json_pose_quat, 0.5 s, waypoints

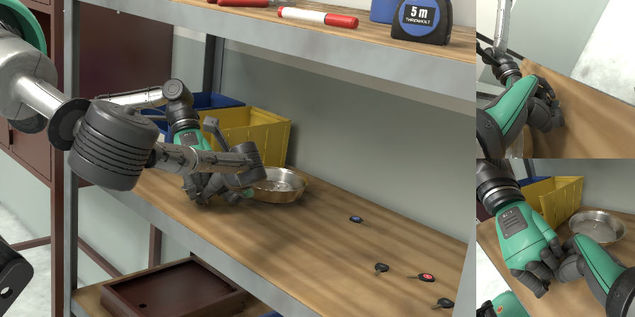R 448 -250 16, -23 63 -74, 93 36 1, 5, tips 16 32 124, 16 60 124, 7 45 63, -11 43 56, -22 42 51. L 421 -241 15, 15 -17 -97, 46 88 -8, 12, tips 18 -28 107, 18 -66 108, 6 -43 74, -10 -40 66, -21 -39 60. Camera -277 -1166 493, 63 71 -32, 77 -63 9
{"right": {"position": [0.448, -0.250, 0.016], "rotation": [0.294, -0.528, -0.770, -0.207], "gripper": 0.005, "thumb": [0.016, 0.032, 0.124], "index": [0.016, 0.060, 0.124], "middle": [0.007, 0.045, 0.063], "ring": [-0.011, 0.043, 0.056], "little": [-0.022, 0.042, 0.051]}, "left": {"position": [0.421, -0.241, 0.015], "rotation": [0.092, 0.232, 0.966, -0.065], "gripper": 0.012, "thumb": [0.018, -0.028, 0.107], "index": [0.018, -0.066, 0.108], "middle": [0.006, -0.043, 0.074], "ring": [-0.010, -0.040, 0.066], "little": [-0.021, -0.039, 0.060]}}

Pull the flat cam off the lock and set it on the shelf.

{"right": {"position": [0.448, -0.250, 0.011], "rotation": [0.295, -0.528, -0.770, -0.204], "gripper": 0.000, "thumb": [0.014, 0.049, 0.118], "index": [0.018, 0.046, 0.120], "ring": [-0.011, 0.043, 0.055]}, "left": {"position": [0.421, -0.236, 0.018], "rotation": [0.090, 0.231, 0.966, -0.067], "thumb": [0.018, -0.027, 0.107], "middle": [0.006, -0.043, 0.073], "little": [-0.021, -0.039, 0.059]}}
